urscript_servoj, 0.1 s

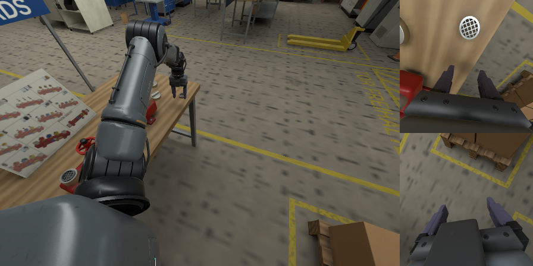R joints -29 18 -14 131 6 -71 16, 349 -219 688, 48 0 -88, 0 -100 0, 94. L joints -36 125 -53 63 9 63 5, 251 803 888, -6 -14 -99, 92 -39 0, 56. Torso joints 307. Base. Head 75 52. Camera 180 73 1434, 16 60 -78, 96 -26 0
servoj([-0.5047, 0.3131, -0.2386, 2.2813, 0.1076, -1.2471, 0.2877]) # right
rq_move(0) # right
servoj([-0.6347, 2.1784, -0.9272, 1.0975, 0.1586, 1.0985, 0.0820]) # left
rq_move(103) # left
set_torso([0.307])
set_base([0.000, 0.000, 0.0000])
set_head([1.3053, 0.9003])

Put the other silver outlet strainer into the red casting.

servoj([-0.5038, 0.3140, -0.2401, 2.2796, 0.1087, -1.2463, 0.2882]) # right
servoj([-0.6389, 2.1759, -0.9263, 1.0861, 0.1636, 1.0881, 0.0725]) # left
set_base([0.000, 0.000, -0.0001])
set_head([1.3037, 0.9007])
